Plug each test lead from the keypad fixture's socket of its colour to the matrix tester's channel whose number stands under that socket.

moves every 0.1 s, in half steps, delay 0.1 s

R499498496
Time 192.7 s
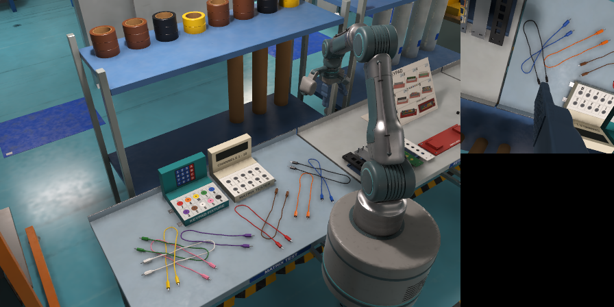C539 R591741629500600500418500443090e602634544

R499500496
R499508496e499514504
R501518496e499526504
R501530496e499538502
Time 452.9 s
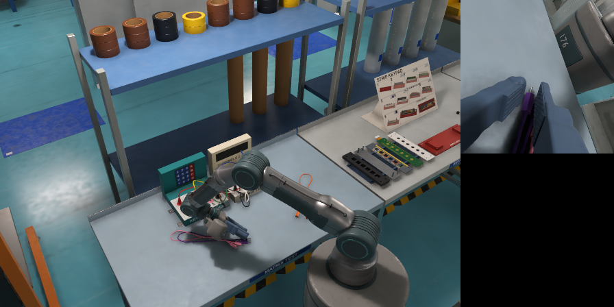C539 R504830527584548476503450413015e509731515

R500504508509490503500
R499504511520488504500
R499504517524484503500
R499504517526482504500
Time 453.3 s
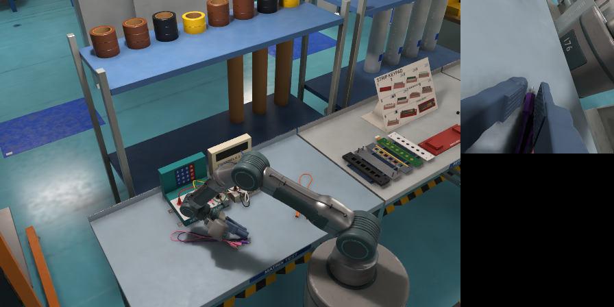C539 R504830529585550485510457410015e509729512

R499504517530482508500
R498504520528480508500
R497502518523480506500
R496500516511484503500
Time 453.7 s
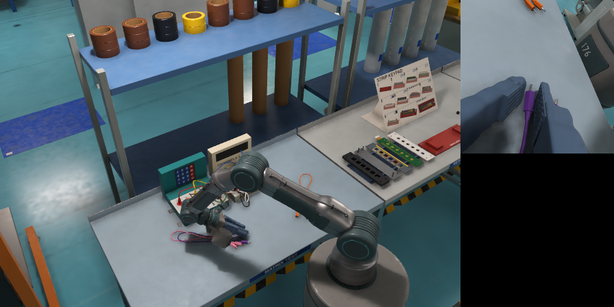C539 R503832533584554507524475406016e508725506

R497498511504488501505
R502496506
R504492499500498500509
R498484501
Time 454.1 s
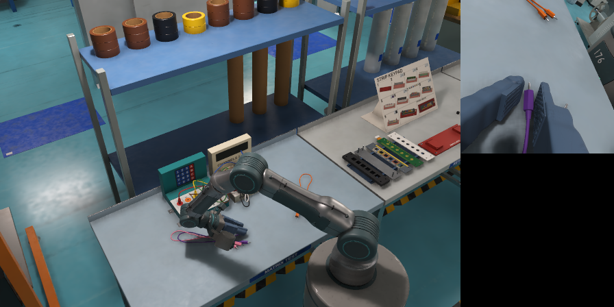C539 R503831535583554515530479407024e508724505

R492478500500498500506
R484472496506498492500
R481470491511496480500
R478468488513494475500
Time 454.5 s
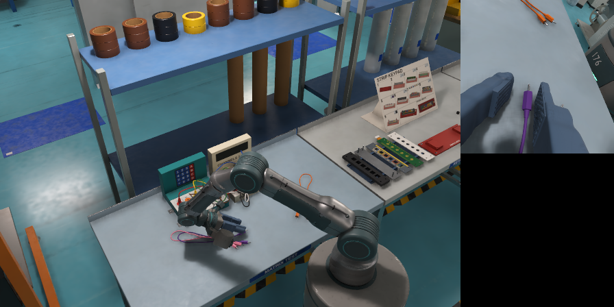C539 R500827535584551517531480407032e506726503

R480470489513494475500
R489480493510496484500
R499492498
hold
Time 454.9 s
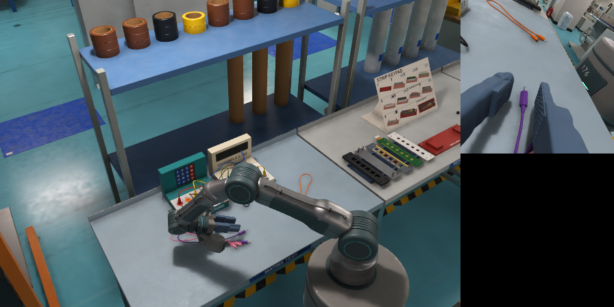C539 R496823533590537523531483407032e503732500

hold
R509506503500492500490
R514516506500482500500
R517522507500476500500
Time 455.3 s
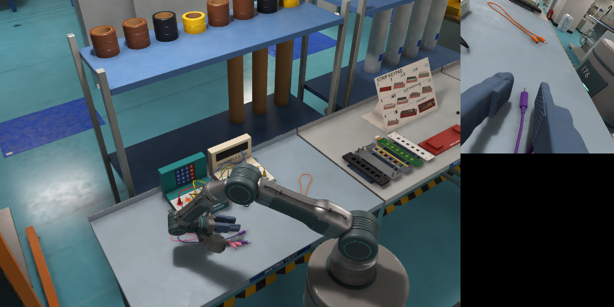C539 R497824533589537527535483408032e503731498

R517522507500476500500
R519522507
R521524506
R520522504
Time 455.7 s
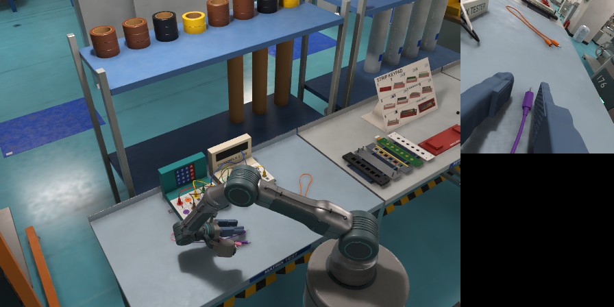C539 R500829535585537538546483413031e503731497

R515518502500498500495
R508508500
R508506498498500501496
R508506498
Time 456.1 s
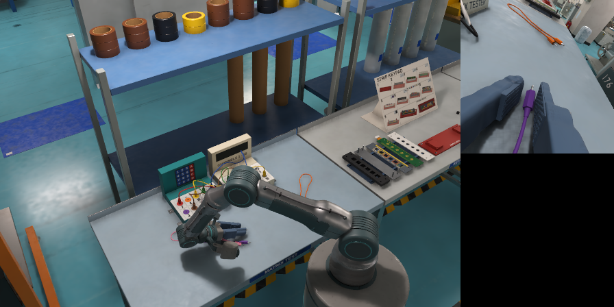C539 R502831536584537539547484413018e502732497

hold
hold
R507504496498502499484
hold
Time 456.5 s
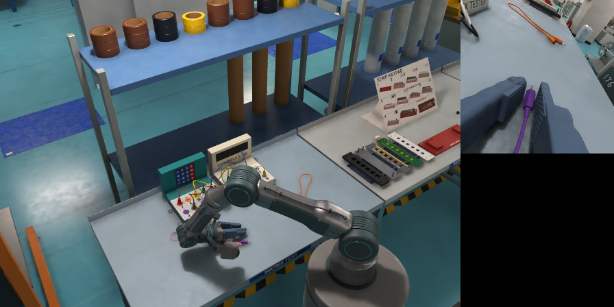C539 R502832536584537539547484413013e502732497

hold
hold
hold
hold
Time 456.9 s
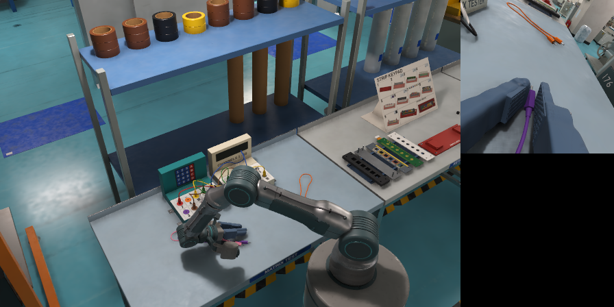C539 R502832536585537539547484413011e502732497

R504484499
R502458499499502502500
R502426499494510508500
R501404498490518514500
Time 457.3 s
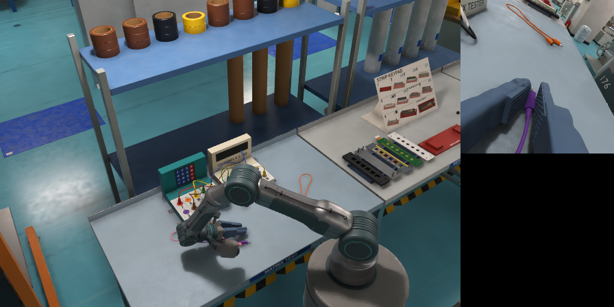C539 R502827536585538537546483413010e505725497

R498386492485526519500
R492380486483532526500
R485378477485536532500
R481380470486540536500
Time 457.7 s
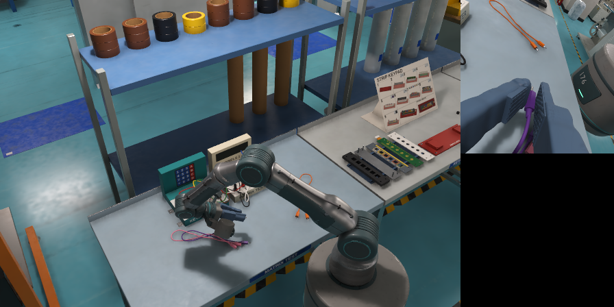C539 R501803534582555516532479407010e519704500

R476382463489542539500
R476384463491544540500
R479390465494546544500
R479394465499546544500
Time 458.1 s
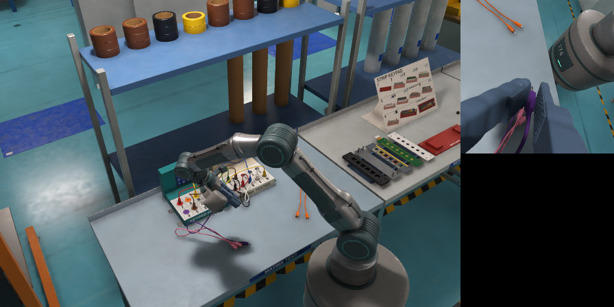C539 R496779526563576489509478403010e536687499

R479398465505546543500
R477398465510546541500
R477400467514546540500
R477400467516546539500
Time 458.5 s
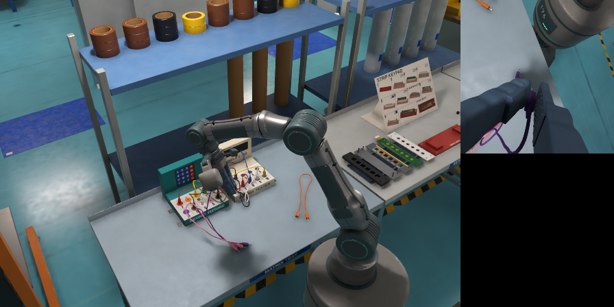C539 R491758519531592477482482403010e556674492

R477402467520546538500
R476402468523546535500
R479398471526548532500
R480394475528548531500
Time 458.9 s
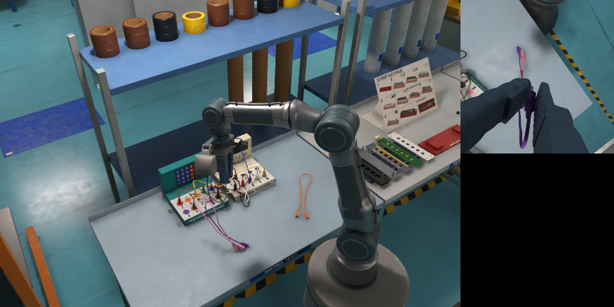C539 R485738512500599487454488412010e574667482

R484388482532546528500
R490382488532546524500
R494380495531546520500
R497382497530542516500
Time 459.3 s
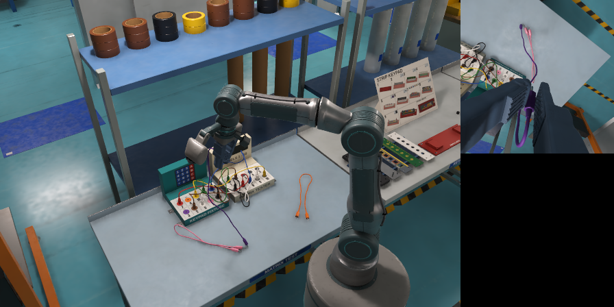C539 R482714509481597513428495431010e585665475

R498400499524534511500
R500424500519524507500
R501452502511514503500
R505470503507508502500
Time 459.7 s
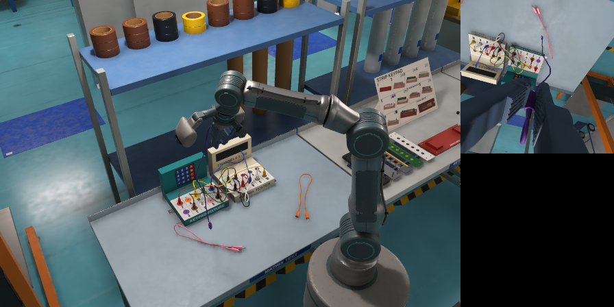C539 R481695509479592533415499448010e583665474

R516486512
R534498521
R551506537500502500500
R563508548
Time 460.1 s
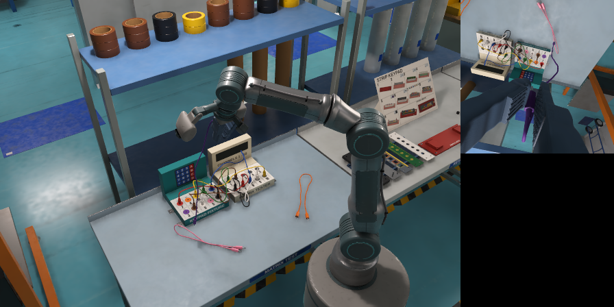C539 R485694512479591535413500450010e588664474

R568510552500504500500
R570510552
R570510552502504499500
R571510554
